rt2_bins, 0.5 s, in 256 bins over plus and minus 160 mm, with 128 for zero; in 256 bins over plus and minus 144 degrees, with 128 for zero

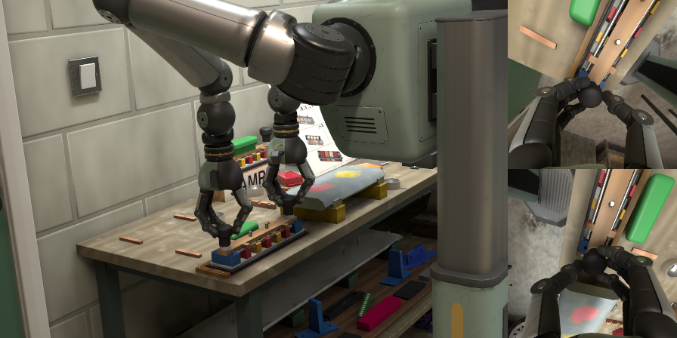R 385 -117 95, 0 1 -100, 93 38 1, 33, tips 0 -23 145, 23 17 145, 0 28 147, -23 12 144. L 387 116 95, 0 -1 -100, -91 -40 0, 33, tips 0 23 145, 23 -12 144, 0 -27 147, -23 -16 145. Base. Camera -568 1221 585, 60 -76 -25, -79 -60 -6

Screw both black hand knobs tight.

0 131 129 128 128 128 133 165 128 121 128 128 138 129 128 133 128 128 137 129 130 129 127 128 128 133 164 128 135 127 128 119 129 128 123 127 128 119 128 128 128 128
